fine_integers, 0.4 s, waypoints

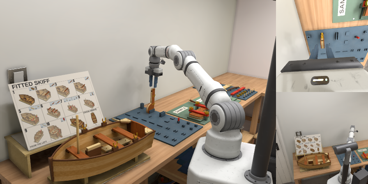R 551 -556 197, 0 0 -100, -94 33 0, 25. Camera 46 1097 698, 33 -89 -30, -93 -36 4
55090,-55641,19657,-18202,25589,-54,2526

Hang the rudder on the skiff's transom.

54955,-55450,16347,-18196,25590,-57,2526
